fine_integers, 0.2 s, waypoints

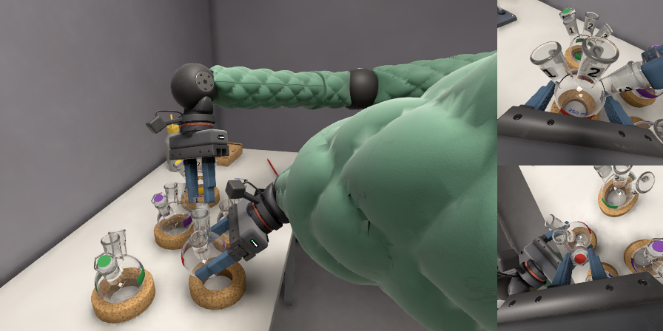R 888 67 179, -15 39 -91, 94 -24 -26, 29. L 868 118 88, 77 28 -58, 34 -94 0, 85. Camera 664 521 463, 25 -88 -41, -96 -26 -3
88831,6683,17922,-21868,-16184,-1614,2897,86751,11807,8800,-26139,-4586,-13521,8458

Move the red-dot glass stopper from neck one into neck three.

88659,7057,17171,-23536,-13522,-917,1083,86768,11605,9196,-26114,-4579,-13614,6647
